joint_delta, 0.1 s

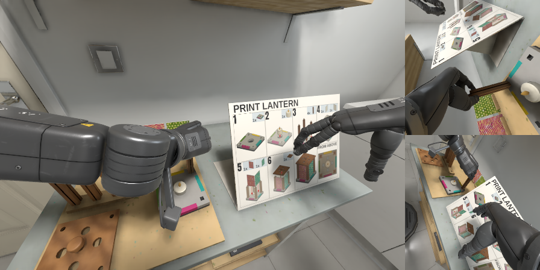R joints 134 85 -71 118 121 -93 0, 356 -319 207, 0 0 -100, 71 71 0, 96, tips 15 -12 123, 21 106 124, 4 106 125, -13 107 122, -28 104 102. L joints 141 22 -106 122 52 -55 31, 510 -44 146, 77 14 -63, -23 97 -6, 4, tips 15 -33 124, 16 -60 125, 6 -45 63, -10 -42 56, -22 -41 51. Torso joints 130. Base. Head -10 21. Camera 214 -19 397, 80 -17 -58, -18 -98 4

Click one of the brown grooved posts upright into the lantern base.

R500499500500500500501500t500500500 L509477498499502481496496t504468485i507533483m500501501r500500500l501501500 B500500500
